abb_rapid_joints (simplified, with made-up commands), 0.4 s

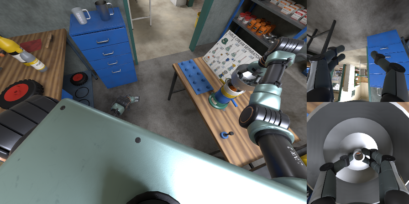R joints 55 9 56 1 -101 104, 689 -343 286, 15 -9 -98, -35 -94 3, 16, tips 0 -17 144, 12 16 145, -12 16 145. L joints -18 14 98 -1 -45 -66, 448 346 16, 58 16 -80, -26 97 0, 63, tips 0 41 146, 12 -39 147, -12 -39 147. Torso joints 802. Base. Camera 113 23 783, 42 17 -89, 37 -93 0
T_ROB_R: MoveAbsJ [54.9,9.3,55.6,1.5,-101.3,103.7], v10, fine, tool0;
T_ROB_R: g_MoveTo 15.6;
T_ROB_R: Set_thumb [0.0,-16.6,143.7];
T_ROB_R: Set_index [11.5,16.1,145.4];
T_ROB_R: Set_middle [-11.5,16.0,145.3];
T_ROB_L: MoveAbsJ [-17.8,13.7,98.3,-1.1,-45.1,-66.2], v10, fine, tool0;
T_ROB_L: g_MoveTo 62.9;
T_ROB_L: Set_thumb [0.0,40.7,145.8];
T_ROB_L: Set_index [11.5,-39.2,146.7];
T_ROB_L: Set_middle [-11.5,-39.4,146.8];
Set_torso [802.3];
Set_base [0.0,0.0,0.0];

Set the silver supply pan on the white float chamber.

T_ROB_R: MoveAbsJ [54.7,8.8,54.0,1.1,-99.3,104.0], v40, fine, tool0;
T_ROB_R: g_MoveTo 0.9;
T_ROB_R: Set_thumb [0.0,9.3,129.8];
T_ROB_R: Set_index [11.5,-6.7,135.3];
T_ROB_R: Set_middle [-11.5,-5.9,135.3];
T_ROB_L: MoveAbsJ [-17.9,13.7,98.3,-1.1,-45.1,-66.1], v10, fine, tool0;
T_ROB_L: g_MoveTo 63.3;
T_ROB_L: Set_thumb [0.0,40.9,145.8];
T_ROB_L: Set_index [11.5,-39.6,146.7];
T_ROB_L: Set_middle [-11.5,-39.7,146.9];
Set_base [0.1,-0.2,0.0];
